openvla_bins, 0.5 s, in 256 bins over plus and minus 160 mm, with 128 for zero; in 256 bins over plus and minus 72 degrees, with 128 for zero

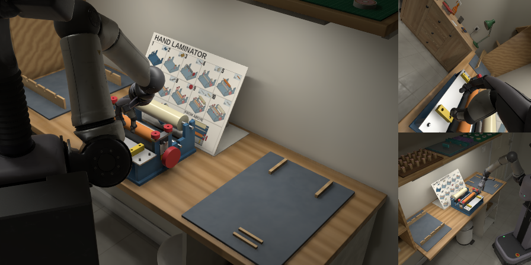R -202 -18 1389, -2 84 54, -72 -39 58, 34, tips 12 16 105, 20 63 106, 5 62 105, -8 34 55. Base. Camera 1779, 2 -84 -54

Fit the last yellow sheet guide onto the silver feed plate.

117 114 103 128 128 128 108 128 128 128 128 128 128 128 128 128 128 128 128 128 128 128
